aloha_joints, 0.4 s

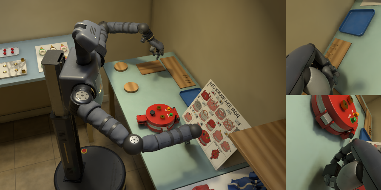R joints 77 38 -80 65 118 -75 -99, 614 -187 56, 24 10 -97, -40 92 0, 13, tips 16 28 124, 15 68 125, 7 44 64, -10 41 57, -22 41 52. L joints 141 95 -126 121 83 -69 18, 445 401 190, 0 0 -100, -99 17 0, 0, tips 22 -44 80, 18 -48 124, 6 -43 74, -10 -40 67, -22 -38 60. Torso joints 684. Base. Camera 373 -1249 1295, 0 75 -66, 100 4 4
[2.454, 1.662, -2.197, 2.110, 1.446, -1.211, 0.322, 0.00, 0.022, -0.044, 0.080, 0.018, -0.048, 0.124, 0.006, -0.043, 0.074, -0.010, -0.040, 0.067, -0.022, -0.038, 0.060, 1.341, 0.667, -1.391, 1.128, 2.053, -1.306, -1.728, 0.13, 0.016, 0.028, 0.124, 0.015, 0.068, 0.125, 0.007, 0.044, 0.064, -0.010, 0.041, 0.057, -0.022, 0.041, 0.052, 0.684, 0.000, 0.000, 0.000]

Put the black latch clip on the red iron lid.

[2.454, 1.662, -2.197, 2.110, 1.446, -1.211, 0.322, 0.00, 0.022, -0.045, 0.081, 0.017, -0.048, 0.124, 0.006, -0.044, 0.075, -0.010, -0.040, 0.066, -0.022, -0.038, 0.060, 1.376, 0.673, -1.373, 1.143, 2.053, -1.343, -1.692, 0.00, 0.016, 0.041, 0.121, 0.017, 0.054, 0.121, 0.007, 0.045, 0.063, -0.010, 0.044, 0.056, -0.022, 0.042, 0.051, 0.684, 0.000, 0.000, 0.000]
